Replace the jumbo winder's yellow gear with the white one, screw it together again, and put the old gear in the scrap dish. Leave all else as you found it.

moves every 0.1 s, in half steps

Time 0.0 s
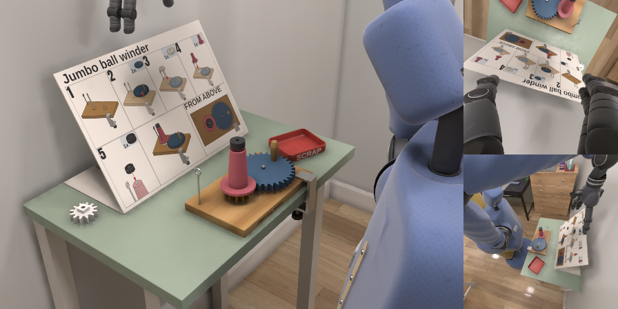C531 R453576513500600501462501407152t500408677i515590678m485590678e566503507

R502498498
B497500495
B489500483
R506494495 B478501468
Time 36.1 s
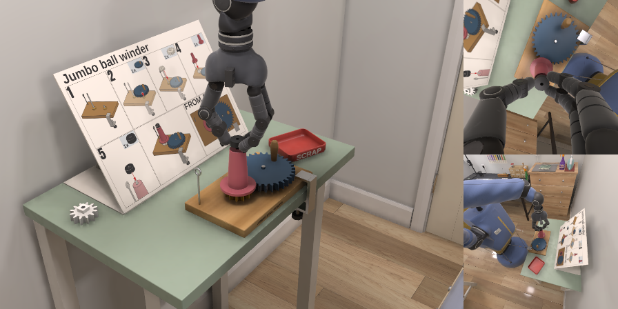C531 R498625468500600500599500484019t500478676i515520678m485519678e610510489

R502496496502402500500
R502496496500402500500e506482459
R502498496500400502500
R502498496500398502500
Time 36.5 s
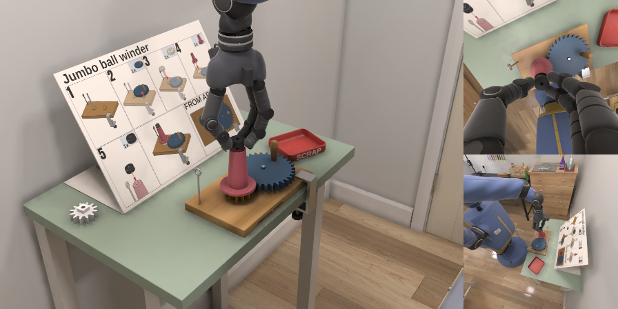C531 R498625468500600500588500548019t500478676i515520678m485518678e612506480

R502496496500396500500e504480457
R502498496500394500500
R502498496500396502500
R502498498500396502500e506486455
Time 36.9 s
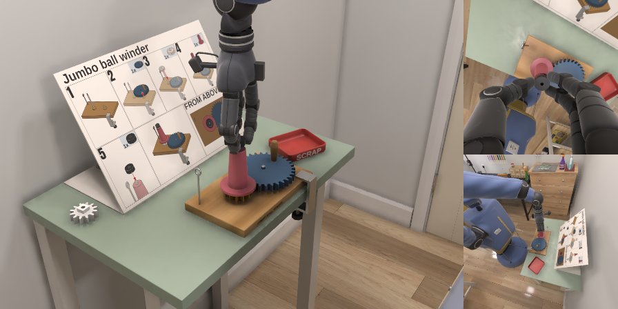C531 R498625468500600500518500598019t500478676i515521678m485519678e613502471

R502496498500402502500
R502496496500440500500
R500498498500480500500
hold
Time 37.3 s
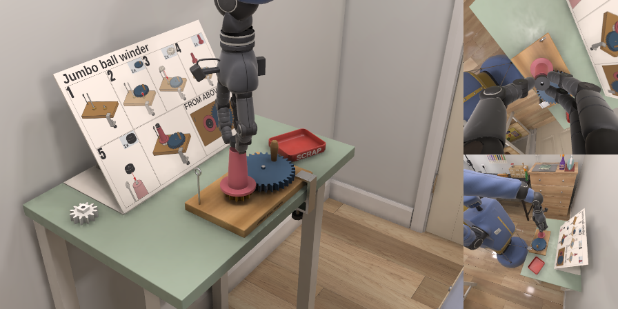C531 R499624468500600500472500596019t500478676i515521678m485519678e614500464

Rt500507498i500495499m500494498
Rt500504499i500497499m500496499
R500498496500502500500t500501500i500499500m500499500
R500498496500506500500t500499500i500501500m500501500e498506520
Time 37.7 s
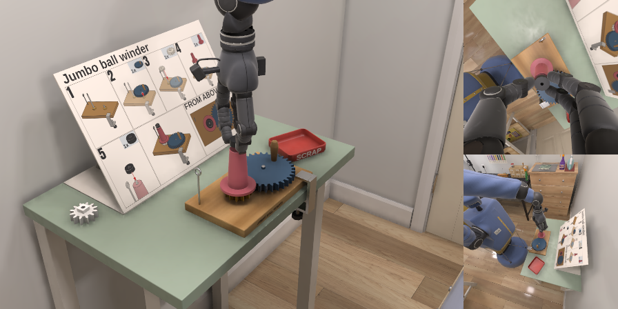C531 R499624468500600500473500596021t500477677i515521678m485520678e614500464

R500498498500510500500t500498500i500502500m500502500e497510532
R500498498500518500500t500497500i500503500m500503500e496514541
R500498498500552500500t500496500i500504500m500504500e494520555
R498498498500586500500m500505500
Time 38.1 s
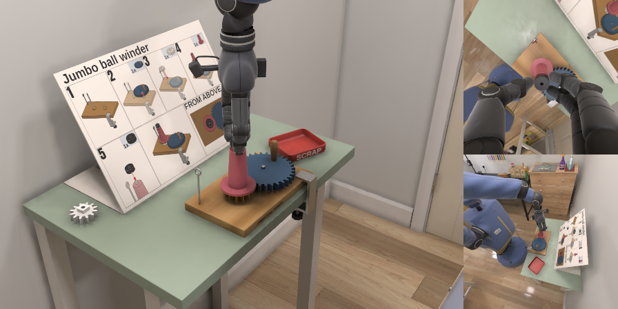C531 R499624468500600500502500600028t500474677i515525678m485523678e614502473

R498498498500602498500
R498498496500604498500
R498498496500604500500
R498496498500604500500e490520537
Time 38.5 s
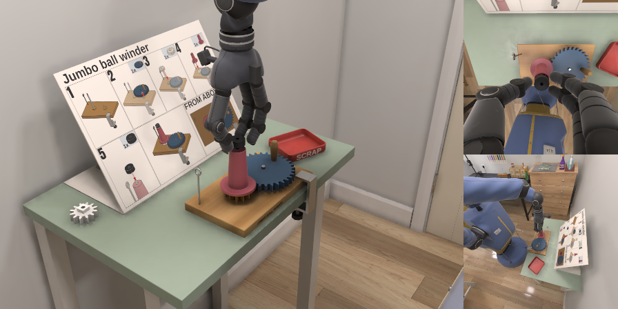C531 R498624468499600500572501569031t500472677i515526678m485526678e612507485

R500498500500602498500
R500498498500600498500
R498498498500598498500
R500498498500598498500e487520531
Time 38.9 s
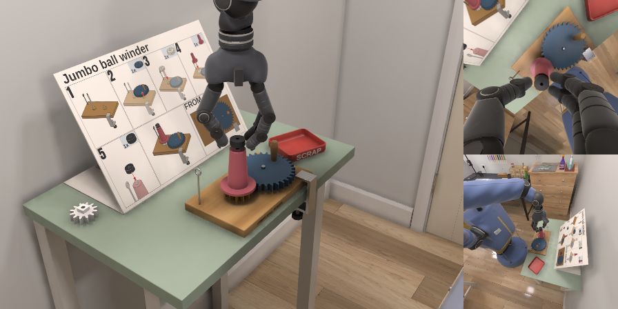C531 R498624469500600499600500500031t500472677i515526678m485526679e610512493

R500498498502598500500
R502498500502598500500
R500498500500600498500e487524533
R500498498498600498500
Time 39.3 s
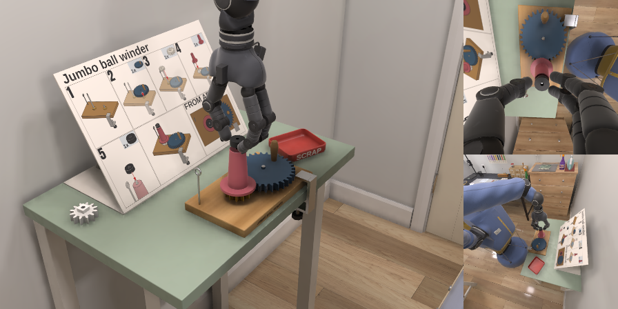C531 R498624469500600500573500431031t500472677i515526678m485526679e608517500

R502498498500598498500e489522527
R502498498500598498500
R502496498500598500500e489522527
R502498498500598500500
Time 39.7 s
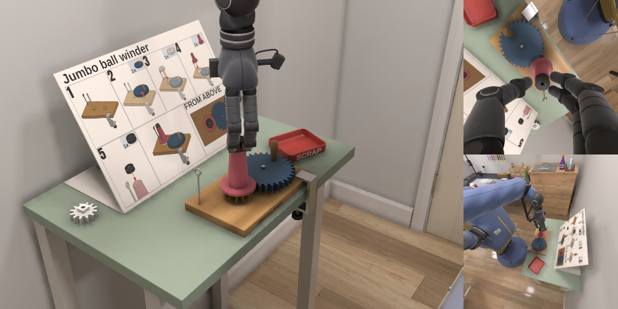C531 R498624469499600500507500400031t500472677i515526678m485526679e606521506

R502498496500600498500e486522524
R500498498500598498500
R500498496500596498500e488520521
R502498496500594500500
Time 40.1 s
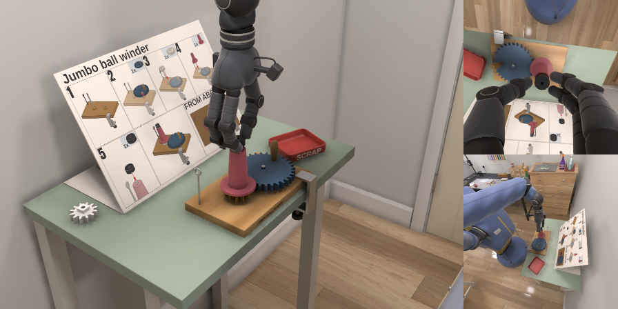C531 R499624469500600500438500422031t500472677i515526678m485526679e603526511

R502498496500594500500
R502498498500594498500e490520517
R500498498500596498500
R499496494500594500500e490518517
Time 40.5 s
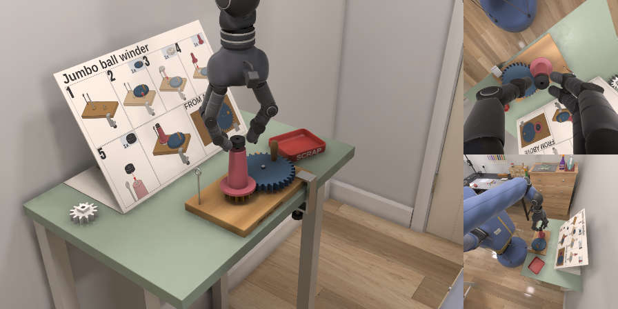C531 R499624469500600500402500483031t500472677i515526678m485526679e601530514

R500498496500592500500
R501498494500590500500e489518515
R500500496500580500500e498504502
R500498496500546500500
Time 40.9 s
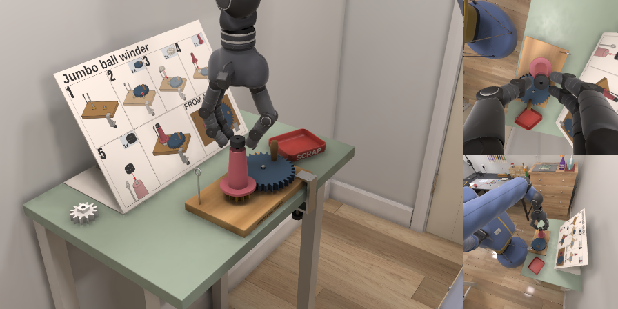C531 R499624468500600500410500543031t500472677i515526678m485526678e600532517

hold
hold
Rt500502500i500499500m500498500
R500498496500498500500t500506500i500495500m500494500e505490491
R500498496500494500500e511482485
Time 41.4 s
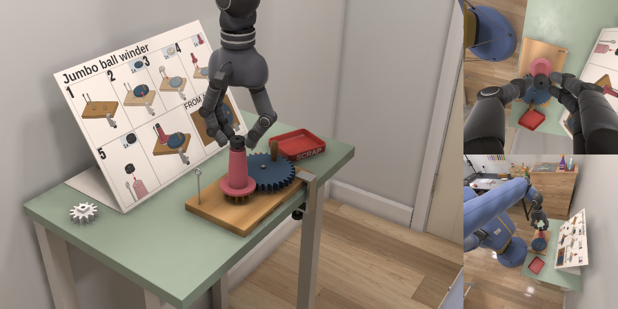C531 R499624468500600500410500544028t500474677i515525678m485525679e600531516

R502496496500494500500t500506500i500494500m500494500e511482485
R502498498500488500500t500500499i500494500m500494500e511486487
R500498498500458500500i500498499m500499499
R500498498500424500500t500505498i500497498m500497498e511484487
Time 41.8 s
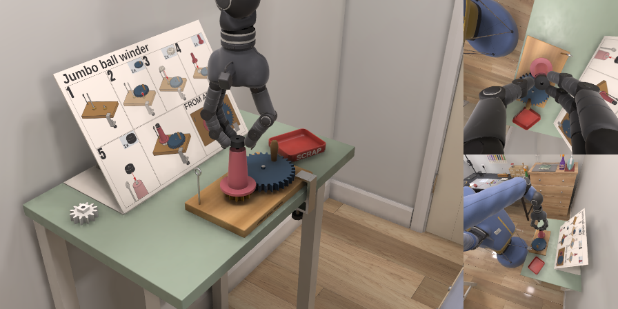C531 R499624468500600500404500529022t500476677i515521679m485520679e602527512

R500498498500406500500t500510498i500495498m500496498
R502496498500402502500t500512497i500494498m500494498e512482481
R500496498500402502500i500493498
R500496498502402502500m500493498e510480479
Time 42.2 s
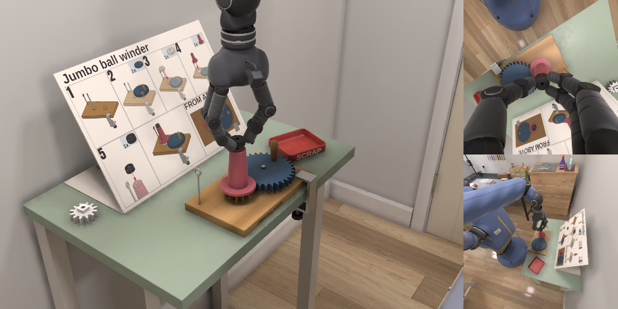C531 R499624469500600500409500458019t500479677i515521678m485520678e605523508

R498496498502404500500
R500496498500408500500
R500496496500414500500
R500496498500412502500
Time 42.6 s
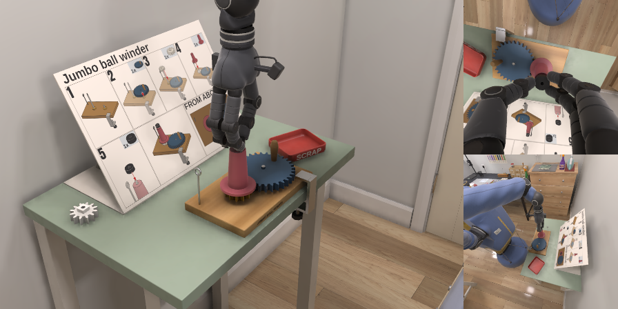C531 R499624469500600500457500410019t500479677i515521678m485520678e606519503

R500496496500406502500
R500496496502402500500
R500498496502402500500e507478467
R500496496500402500500
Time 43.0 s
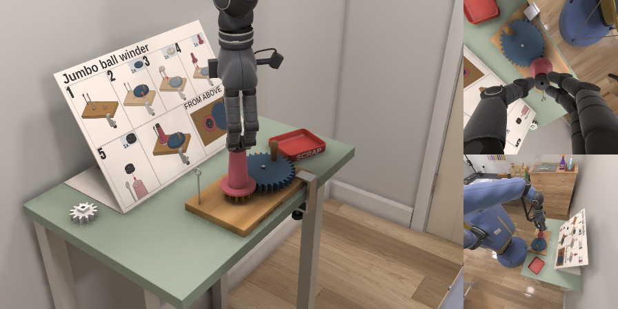C531 R498624469500600500528500404019t500479677i515521678m485520678e608515498

R502496496500400502500e511480469
R500498496500400502500
R502496496500402502500
R502496496500402500500e508478463
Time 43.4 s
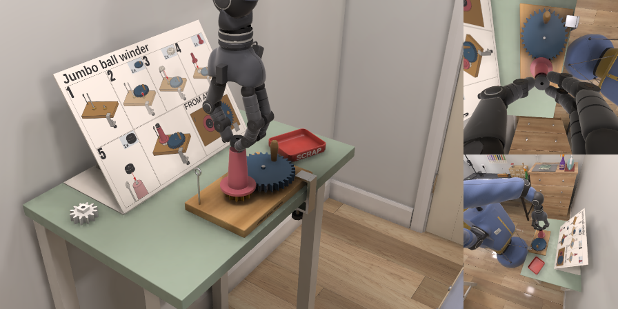C531 R498624469500600500586500450019t500478677i515521678m485519678e610511491

R502498496502400500500
R501496494502398502500
R502496496500396502500e510482463
R502496496500396500500
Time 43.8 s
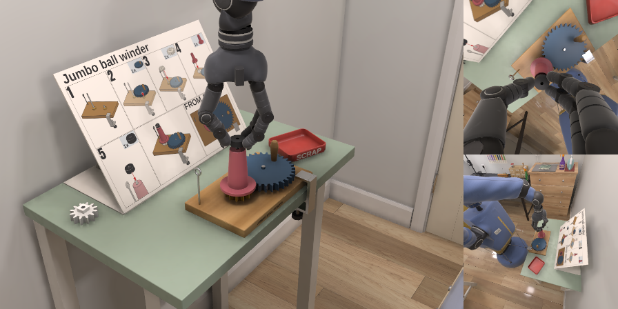C531 R498624468500600500597500524019t500478677i515520678m485519678e612506482

R502496496500396500500
R502494496500396502500e508482457
R504494496500396502500
R504494496500396502500
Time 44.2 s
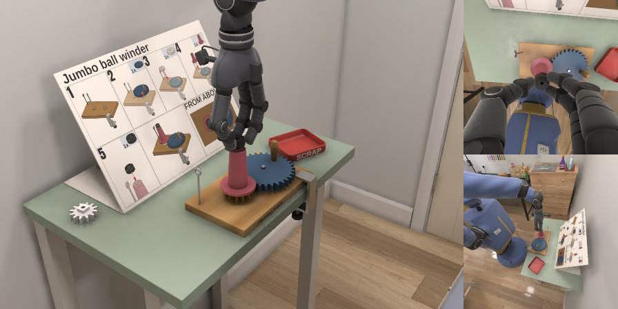C531 R498624468500600500551500586019t500479677i515521678m485519678e614502471

R502494498500398500500e503484451
R502494498500398500500
R502492498500396502500
R502494498500396502500
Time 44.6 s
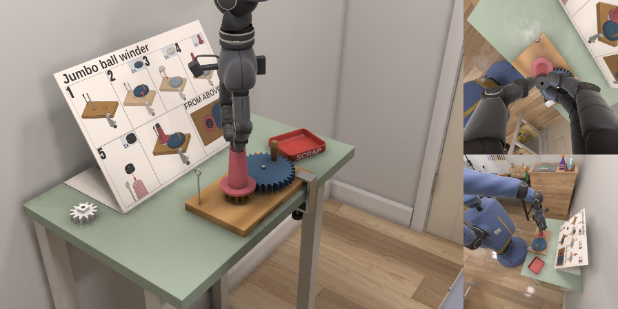C531 R499623468500600500475500597019t500479677i515521678m485520678e614499461

R502492498500414500500
R502498498500454500500
R500500498500486500500
hold
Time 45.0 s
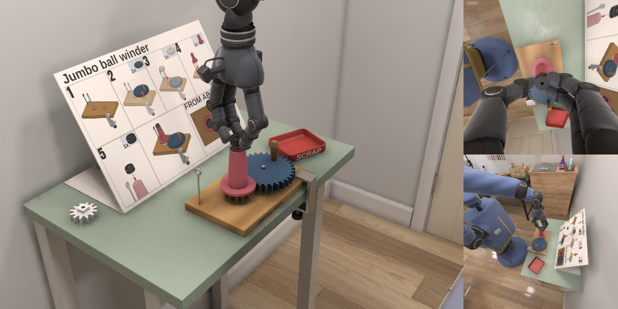C531 R499623468500600500439500579019t500479677i515521678m485520678e614497456

hold
R500474496e507500505
R493454495e510502519
R463454490e482512538
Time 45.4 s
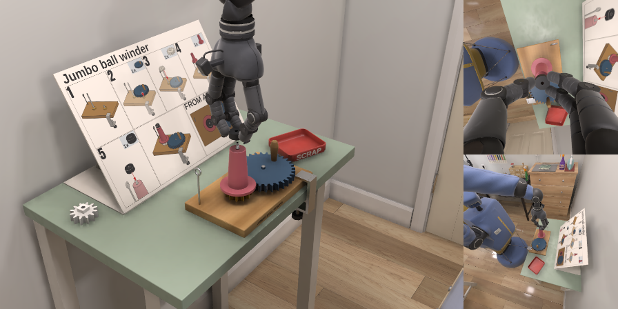C531 R498618468500600500439500579019t500479677i515521678m485520678e616497457

R428466483e439526548
R397484476e404536542
R385504471e387536513
R389534473e385538496
